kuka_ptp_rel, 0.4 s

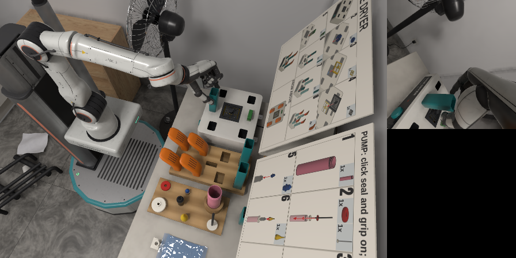R joints -3 -11 112 -117 -60 77, 579 151 151, 59 -1 -81, 2 100 0, 35, tips 22 27 177, 22 106 178, 9 61 101, -14 59 87, -31 57 79. Torso joints 280. Base. Camera 731 -470 979, -19 46 -87, 95 30 -4

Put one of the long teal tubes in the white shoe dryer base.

PTP_REL {A1 -0.03, A2 -0.94, A3 -0.70, A4 -0.53, A5 -1.33, A6 1.95}
GRIP(35.3)
SET_middle({middle_x 0.0, middle_y -1.0, middle_z 1.2})
SET_ring({ring_x 0.0, ring_y 0.3, ring_z 5.1})
SET_little({little_x 0.4, little_y 0.3, little_z 0.9})
